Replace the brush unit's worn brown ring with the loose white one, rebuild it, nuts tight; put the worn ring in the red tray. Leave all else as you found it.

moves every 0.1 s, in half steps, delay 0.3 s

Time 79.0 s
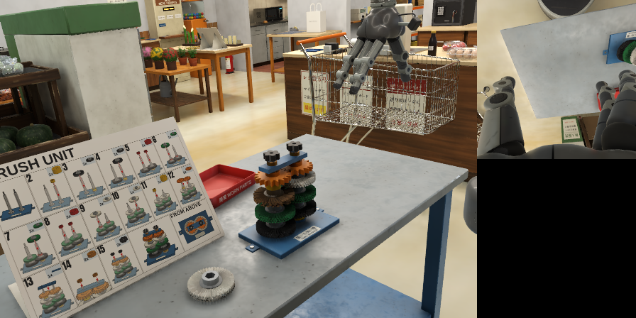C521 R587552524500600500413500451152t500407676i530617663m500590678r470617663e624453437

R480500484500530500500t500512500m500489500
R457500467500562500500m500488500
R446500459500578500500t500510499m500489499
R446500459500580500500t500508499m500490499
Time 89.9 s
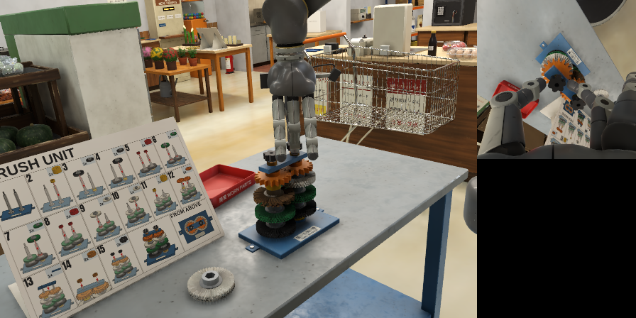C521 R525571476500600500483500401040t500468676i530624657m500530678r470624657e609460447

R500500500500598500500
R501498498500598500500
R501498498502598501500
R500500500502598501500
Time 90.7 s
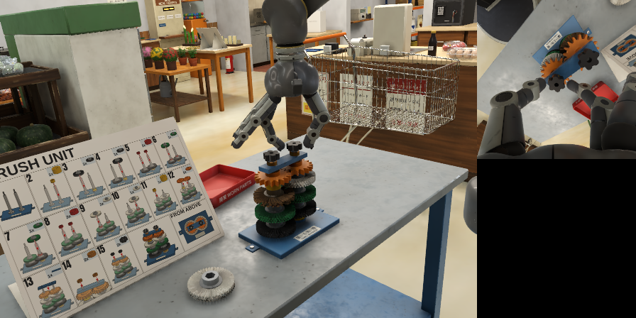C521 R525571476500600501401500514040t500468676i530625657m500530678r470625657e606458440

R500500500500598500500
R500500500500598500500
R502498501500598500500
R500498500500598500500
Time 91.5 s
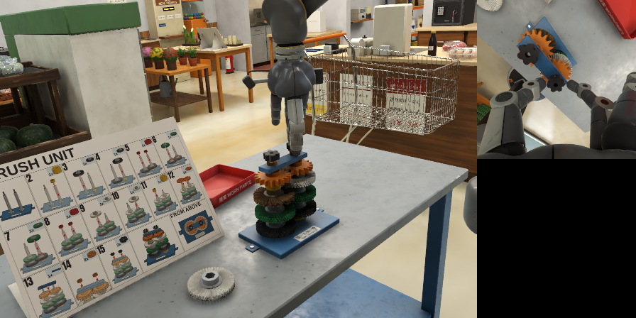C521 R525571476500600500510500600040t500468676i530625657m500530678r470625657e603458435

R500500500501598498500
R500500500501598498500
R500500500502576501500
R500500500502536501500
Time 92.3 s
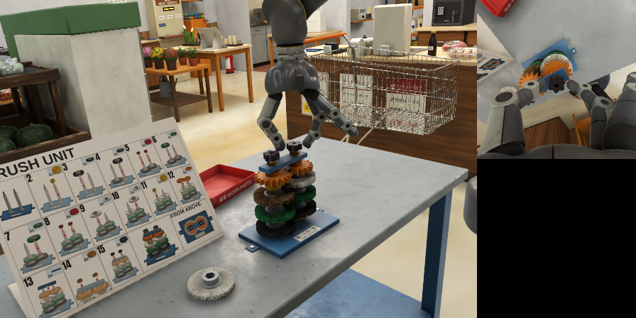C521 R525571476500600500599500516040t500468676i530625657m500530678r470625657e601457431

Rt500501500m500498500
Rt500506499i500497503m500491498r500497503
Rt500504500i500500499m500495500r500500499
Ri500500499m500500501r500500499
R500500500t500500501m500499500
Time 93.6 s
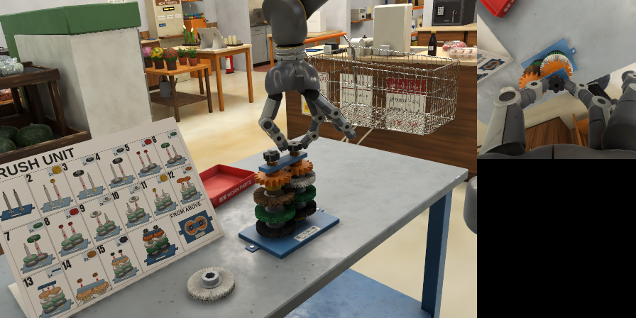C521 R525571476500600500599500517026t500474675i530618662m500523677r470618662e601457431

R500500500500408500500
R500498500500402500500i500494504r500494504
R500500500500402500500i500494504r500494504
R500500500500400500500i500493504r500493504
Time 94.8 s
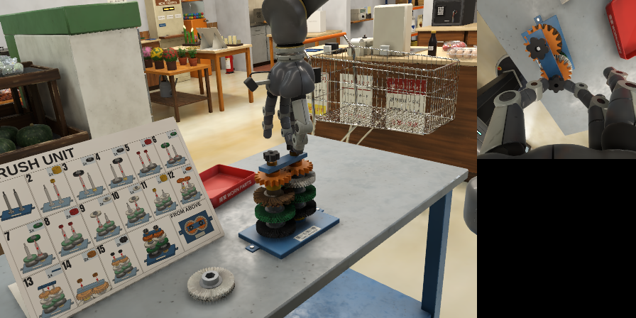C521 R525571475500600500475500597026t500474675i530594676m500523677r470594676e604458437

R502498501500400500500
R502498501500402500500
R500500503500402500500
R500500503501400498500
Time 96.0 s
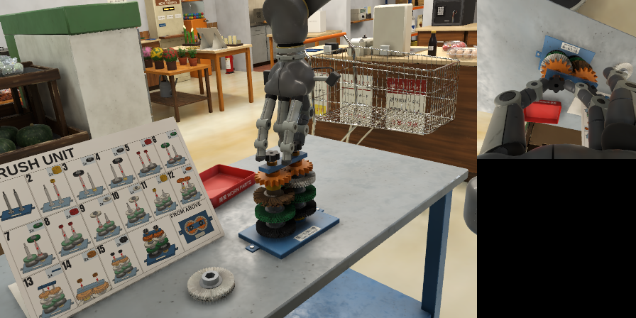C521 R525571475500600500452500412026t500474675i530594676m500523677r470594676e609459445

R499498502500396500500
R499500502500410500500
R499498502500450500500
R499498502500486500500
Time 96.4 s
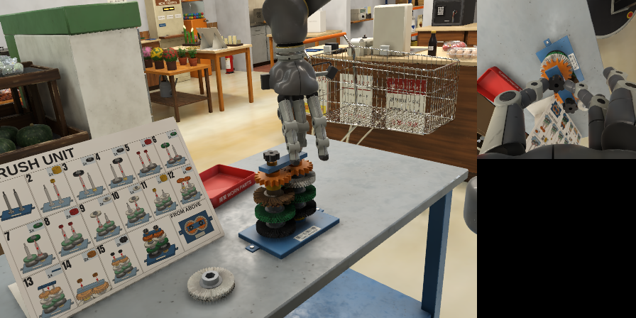C521 R525571475500600500529500404026t500474675i530594676m500523677r470594676e611460450

hold
hold
Rt500508497m500486495
Rt500502499m500497499
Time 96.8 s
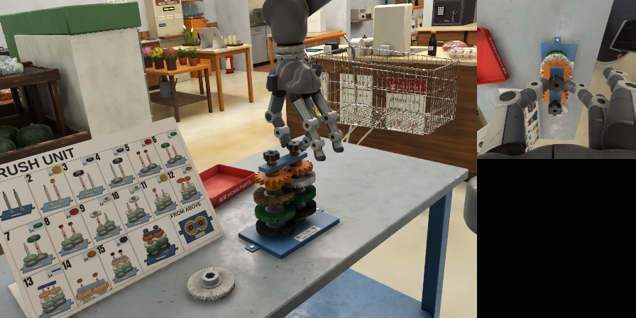C521 R525571475500600500566500425026t500474675i530594676m500524677r470594676e612461452

Rt500499500m500501500
Rt500497500m500502500
Rt500496500m500502500
Rt500495500m500503500
Ri500502499r500502499
Ri500506498r500506498
R501500498500512500500i500515492m500501500r500515492
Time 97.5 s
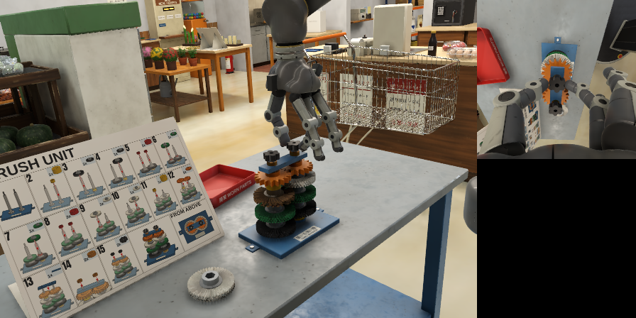C521 R525571476500600500566500425032t500472675i530594676m500527678r470594676e612461452

R501500498500552500500t500499500i500517491m500501500r500517491
R500500500500588500500i500516490r500516490
R500500500502600501500i500514490m500501500r500514490
R500500500502602501500i500512491r500512491
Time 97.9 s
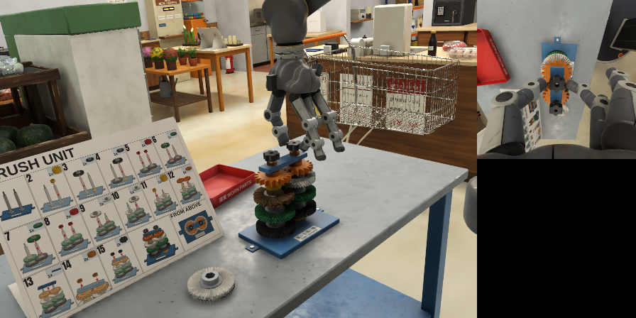C521 R525571476500600500563500422038t500468675i530600674m500529678r470600673e612461452

R501500498500604500500i500509493r500509493
R500500500500604500500i500505496r500505496
R499500502500602500500
R500498500500602500500
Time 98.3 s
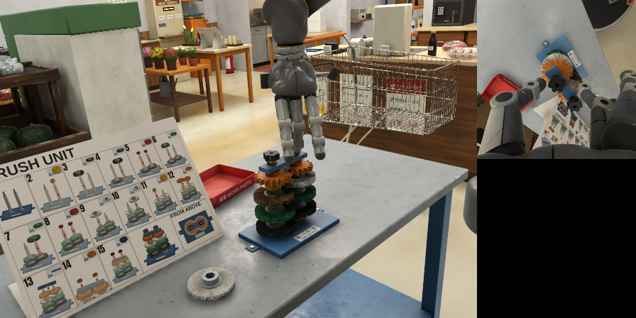C521 R525571475500600500496500400039t500468675i530619661m500530678r470619661e610460447

R502498501500602500500
R501500498500602500500
R500500500500602500500
R500500500500600500500
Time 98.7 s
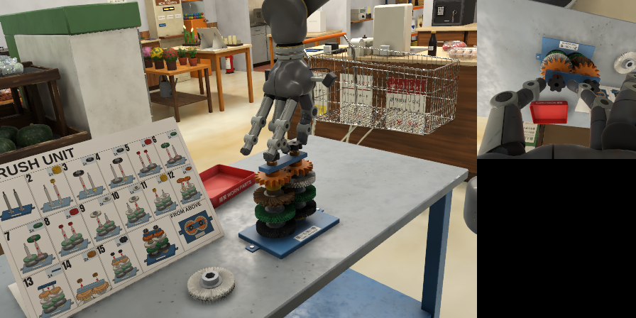C521 R525571476500600500426500433039t500468675i530624658m500530678r470624657e608459444

R500500500502598501500
R501500498502598501500
R501500498500598500500
R500500500499598502500
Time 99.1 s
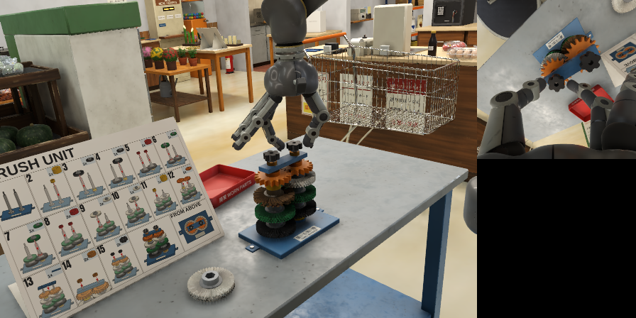C521 R525571476500600500400500505039t500468675i530624658m500530678r470625657e606458440

R500500500499596502500
R502498501500596500500
R500498500500598500500
R500500500500598500500
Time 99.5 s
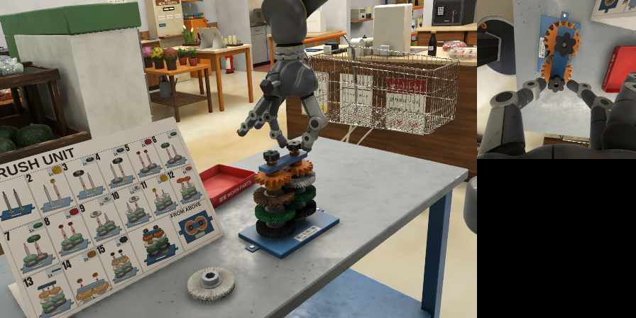C521 R525571476500600500431500572039t500468675i530624658m500530678r470625657e605458438

R500500500500598500500
R500500500500598500500
R500500500500598500500
R501500498500598500500
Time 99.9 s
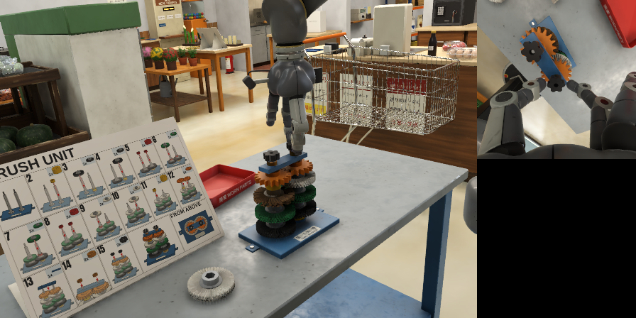C521 R525571476500600500490500599039t500468675i530624658m500530678r470625657e603457435

R500500500500598500500
R500500500500596500500
R500500500500588500500
R500500500501552498500
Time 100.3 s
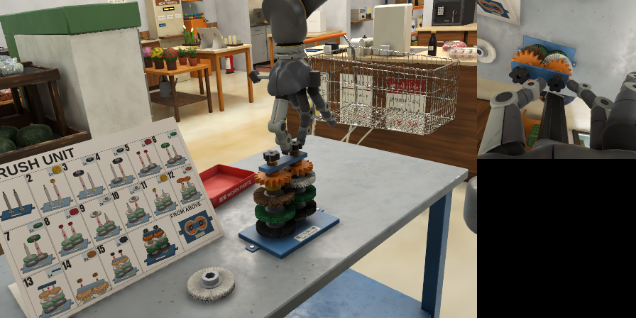C521 R525571476500600500568500573039t500468675i530624658m500530678r470625657e602457433

hold
hold
hold
Rt500504500m500495500
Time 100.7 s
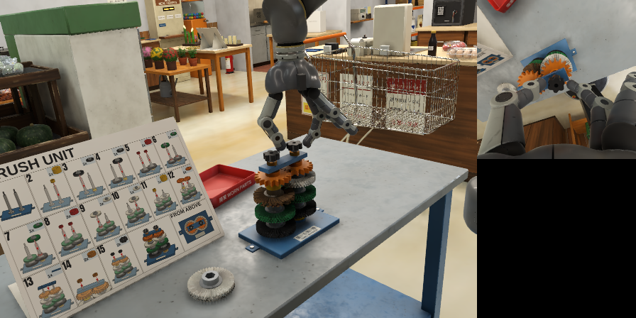C521 R525571476500600500598500521039t500468675i530624658m500530678r470625657e601457431

Rt500509500
Rm500495500
Rt500504500m500495500
Rt500502499m500495498
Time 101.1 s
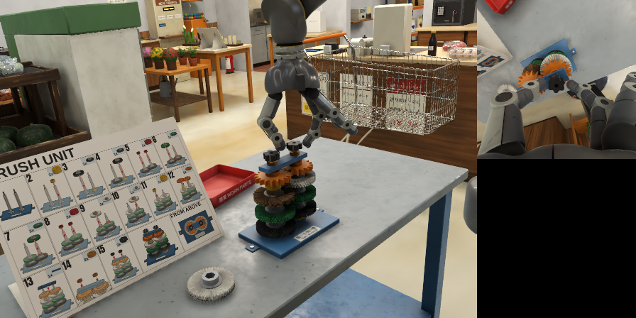C521 R525571476500600500598500521038t500468675i530624658m500530678r470625657e601457431

Rt500507497i500497502m500486495r500497503
Rt500513495i500493506m500479492r500493506
Rt500514495i500490508m500479492r500491508
Ri500492506r500492506
Rt500514496i500494504m500479493r500492506
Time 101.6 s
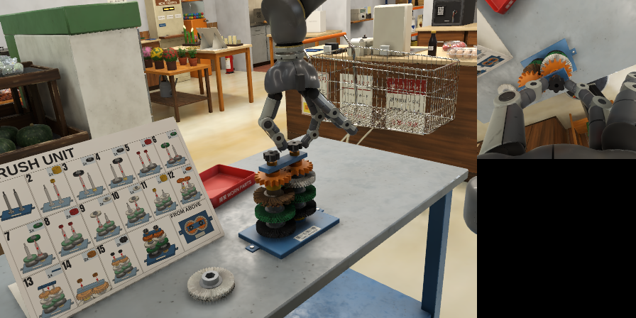C521 R525571476500600500598500521030t500472676i530623658m500525678r470624658e601457431

R500498500500492500500i500497502r500493505
R500498500500456500500
R501498498500418500500
R503498500500404500500
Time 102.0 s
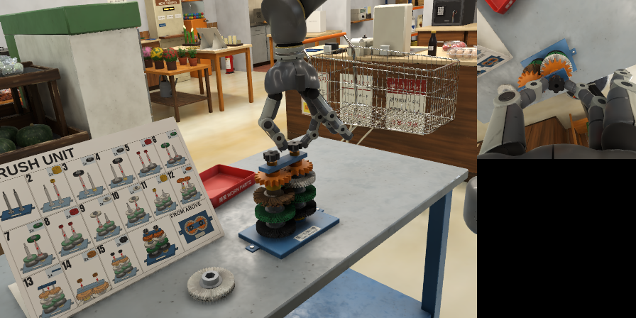C521 R525571476500600500598500521028t500473675i530608670m500525677r470611668e601457431

R503500500499402502500
R502500501500400500500
R502498501500402500500
R502500501500402500500e510500516
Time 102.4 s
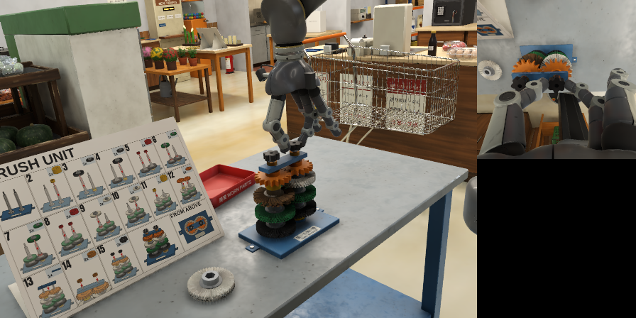C521 R525571476500600500574499567028t500473676i530605672m500524678r470606671e602457432

R502500501500402500500
R502498501500402500500
R502498501500402500500
R502500501500402500500
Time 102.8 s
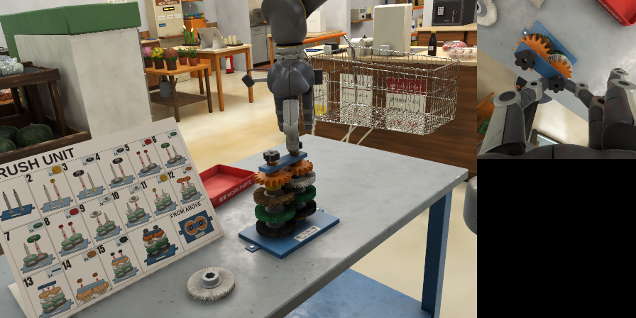C521 R525571475500600500517500599028t500473676i530605672m500524678r470606672e603457435

R502500501500402500500
R500498503500402500500
R500498503500402500500
R500500503500402500500
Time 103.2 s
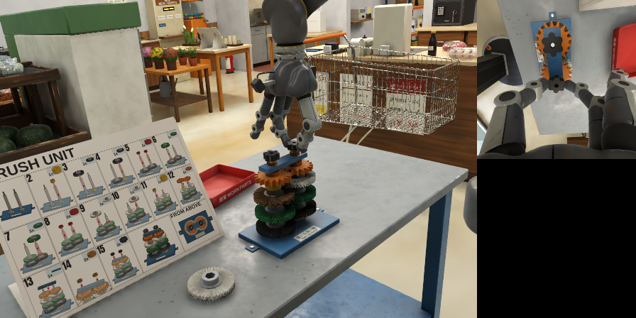C521 R525571475500600500437500578028t500473676i530605672m500524678r470606672e605458437

R500500503501402498500
R500498503501400498500
R500498503500400500500
R500500503500398500500
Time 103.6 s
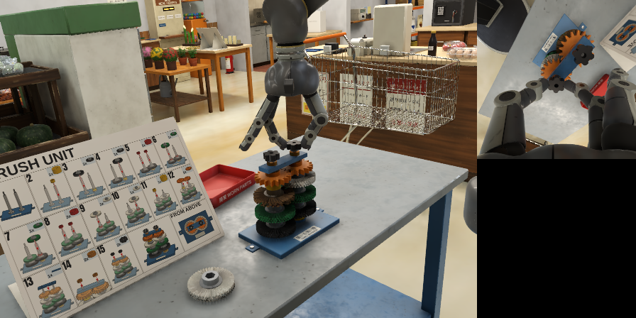C521 R525571475500600500401500513028t500473676i530605672m500524678r470606672e606458440

R500500503500396500500
R499498504500396500500
R497498503500398500500
R499500502500398500500
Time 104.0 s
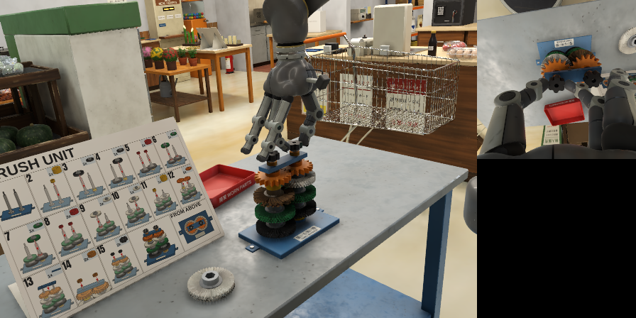C521 R525571475500600500414500448028t500473676i530605672m500525678r470606672e608458443

R499500502500398500500e511508524
R499498502500398500500
R499498502500398500500
R497500500502404501500
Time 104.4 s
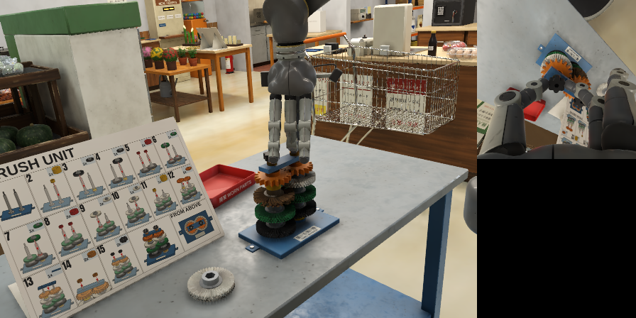C521 R525571475500600500487500401028t500474676i530606672m500525678r470606672e610459446

R500498500502440501500
R500498500500480500500
hold
hold
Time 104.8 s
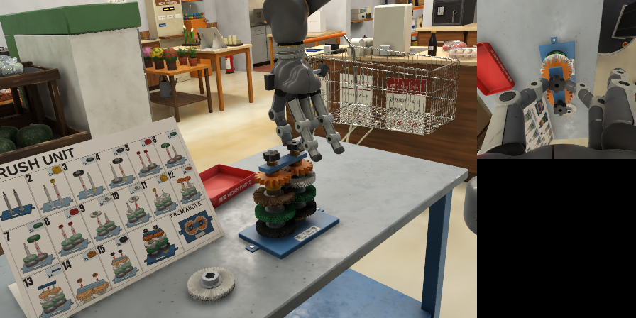C521 R525571476500600500559500419028t500474676i530606672m500525678r470606672e612461451

Rt500510497i500502499m500484495r500501499
Rt500504499i500501500m500494499r500501500
Rt500499500m500501500r500501500
Rt500498500m500502500
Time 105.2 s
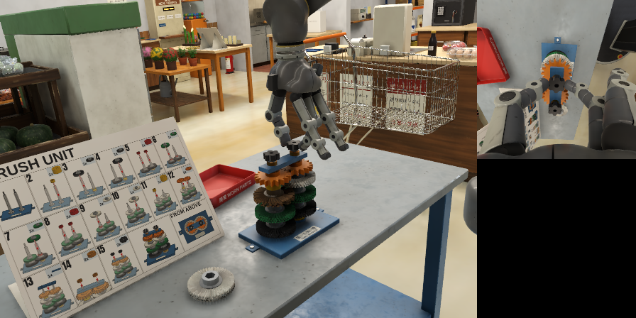C521 R525571476500600500566500425028t500474676i530606672m500525678r470606672e612461452

Rt500497500m500503500
Rt500496500m500503500
hold
Ri500508495r500508495
R500500500i500512492r500512492
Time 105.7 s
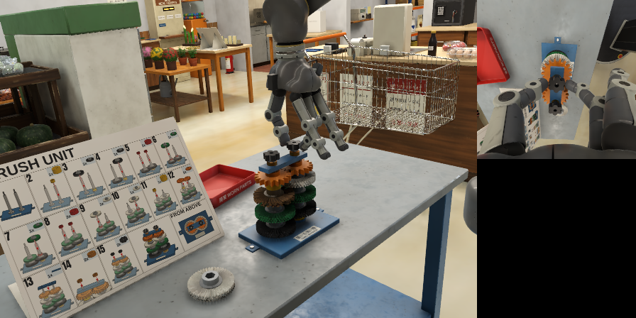C521 R525570476500600500566500425033t500472676i530605672m500527678r470606672e612461452

Rt500499500i500510493r500509494
R500500500500508500500i500512490r500512491
R500500500500544500500
R500500500500582500500i500505496r500508493
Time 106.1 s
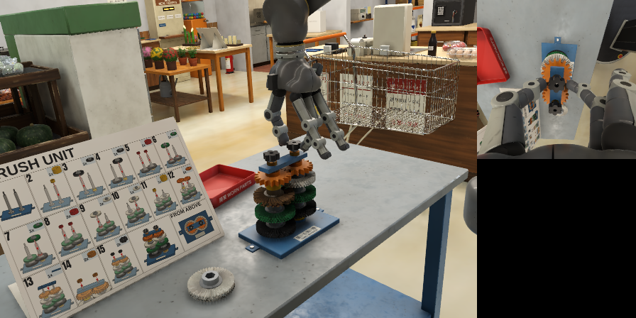C521 R525570476500600500566500425038t500468676i530610669m500530679r470610669e612461452

R500500500500600500500i500507494r500505495
R500500500500604500500
R500500500500604500500
R500498500500604500500i500503497
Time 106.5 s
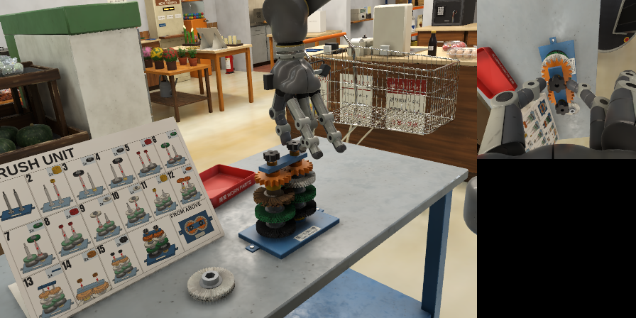C521 R525571476500600500538500408039t500468676i530617663m500530679r470621660e611460450

R500498500500602500500
R501500498500600500500r500501500
R501500498500600500500i500504497
R500500500500598500500
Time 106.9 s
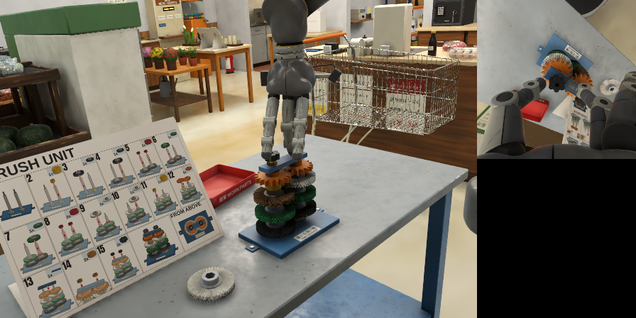C521 R525571476500600500469500405039t500468676i530623659m500530679r470624657e609459446

R500500500500598500500i500503497
R500500500500598500500i500501499
R500500500500598500500
R500500500500598500500
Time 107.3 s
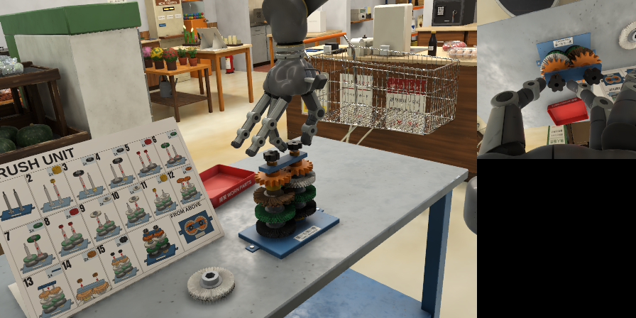C521 R525571476500600500411500454039t500468676i530623658m500530679r470625656e607458442

R500500500500598500500
R501500498500598500500
R501498498502600501500
R500498500502600501500
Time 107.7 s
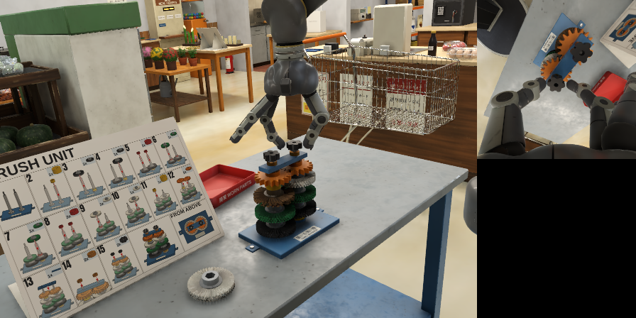C521 R525571476500600500407500537039t500468676i530625656m500530679r470625657e606458439

R500500500500598500500
R500500500500598500500
R500500500500598500500
R501500498500598500500
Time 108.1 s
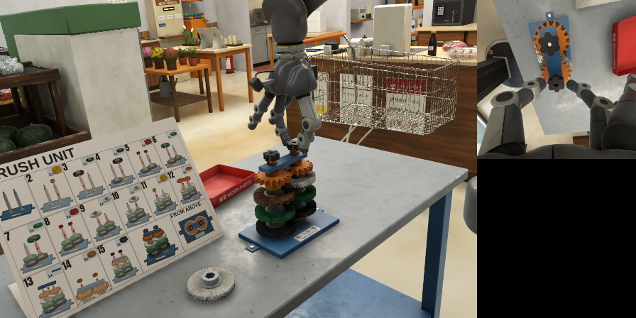C521 R525570476500600500459500591039t500468676i530625657m500530679r470625657e604457436

R500500500500598500500
R500500500500598500500
R500500500500600500500
R500500500502598501500
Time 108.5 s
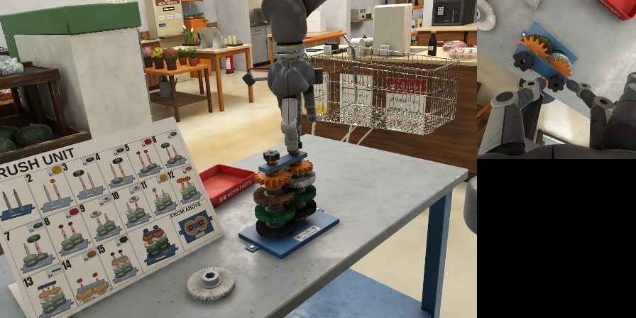C521 R525571476500600500533500595039t500468676i530625657m500530679r470625657e603457434

R500500500502596501500
R500500500500568500500
R500500500500528500500
hold
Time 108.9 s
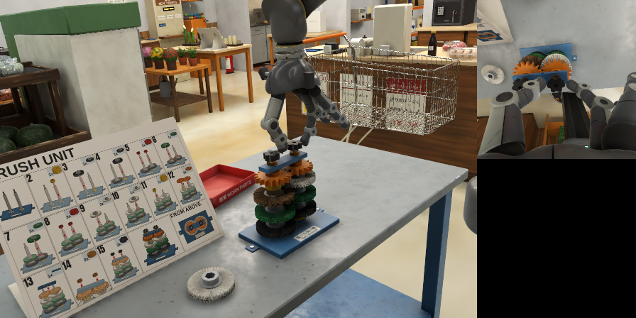C521 R525571476500600500589500546039t500468676i530625657m500530679r470625657e602457432

hold
Rt500502500m500497500
Rt500506500m500494500
hold
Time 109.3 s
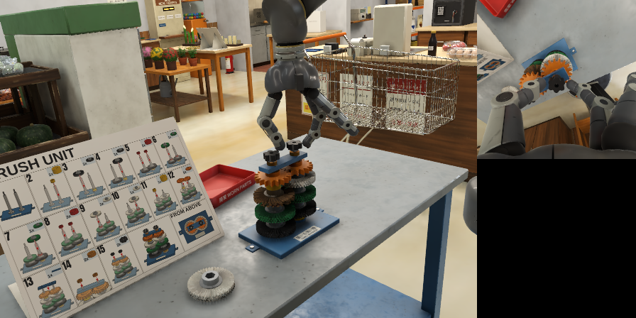C521 R525571475500600500599500516039t500468676i530625657m500530679r470625657e601457431

Rt500506500m500494500
Rt500506500m500498500
Rt500504499i500499501m500493498r500499501
Rt500509497i500493506m500484494r500496504
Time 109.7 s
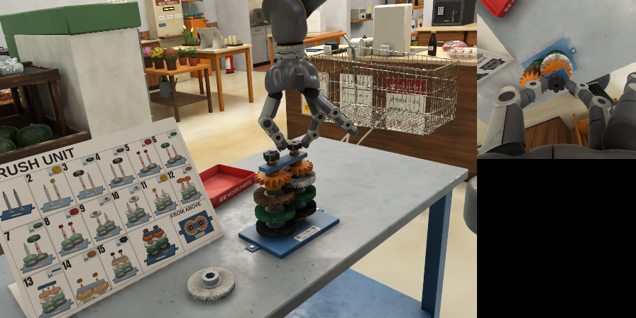C521 R525571475500600500599500517030t500472676i530625657m500526679r470625657e601457431

Rt500513494m500476490r500492507
Rt500514495i500493506r500491507
Rt500515495i500492506m500476491r500492507
Ri500492506r500492506
R500498500500470500500i500492506r500492505
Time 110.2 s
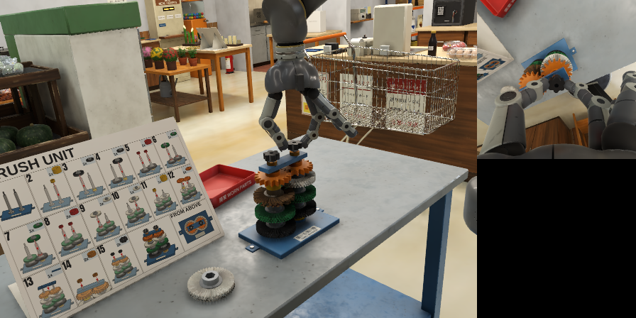C521 R525571475500600500599500517026t500474676i530619661m500524678r470620661e601457431

R500498500500428500500i500492505r500492505
R500498500500406500500i500492505r500493504
R502498501500402500500i500493504r500492504
R502498501500400500500i500493504r500493504
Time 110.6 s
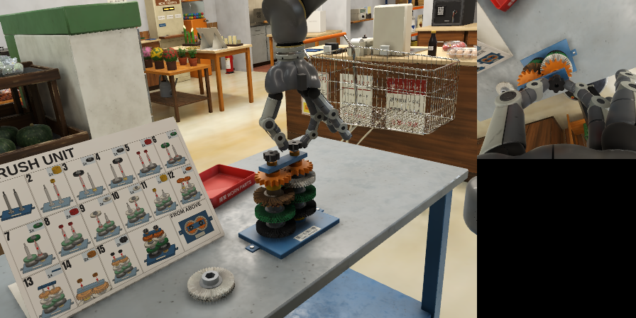C521 R525571475500600500594500533026t500474676i530611668m500523678r470609669e601457431

R502498501500402500500r500493503
R500498500500402500500i500496502r500494503
R500498500500402500500e509500518
R502498501500400500500i500497501r500497501
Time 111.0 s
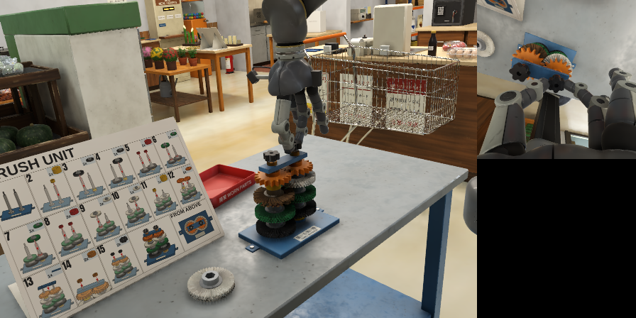C521 R525571475500600500545500589026t500474676i530602673m500523678r470601674e603457433

R502498501500400500500
R502498501500402500500i500497501
R502498501500402500500
R502498501500400500500
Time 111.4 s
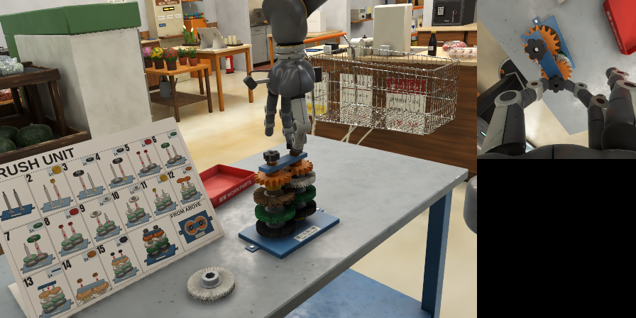C521 R525571475500600500481500598026t500474676i530599675m500523678r470596676e604457436

R502498501500400500500
R502498501500402500500
R500498503500402500500
R500498503501400498500
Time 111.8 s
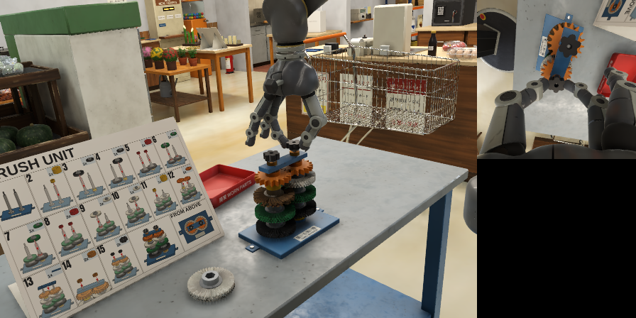C521 R525571475500600500413500549026t500474676i530596676m500523678r470595676e606458438

R500498503501402498500
R500498503500402500500
R500498503500400500500
R500498503500400500500
